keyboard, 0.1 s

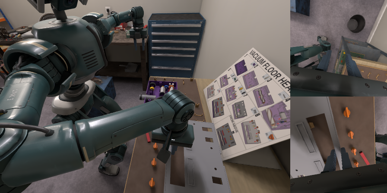R 64 422 206, 0 100 0, -98 0 18, 15. L -50 342 889, 0 100 1, 99 0 -14, 40. Base. Camera 507, -3 66 75, 100 4 0

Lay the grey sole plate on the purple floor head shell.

R> a2 r1 w16 e5 x15
